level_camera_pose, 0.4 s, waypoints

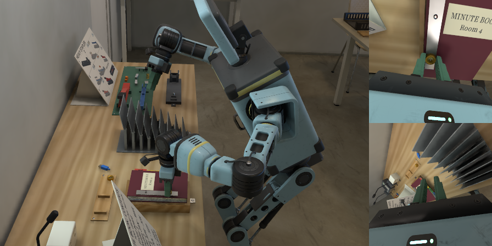R -104 850 1732, -33 86 -39, 45 50 74, 18. L -18 1057 1319, 1 100 0, 13 0 99, 24. Base. Camera 1916, 2 51 86, 100 -4 0
R474713683467586461545550574018 L496764580501600500513500599024 B500500500

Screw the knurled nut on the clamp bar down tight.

L495764580501600501506499600036
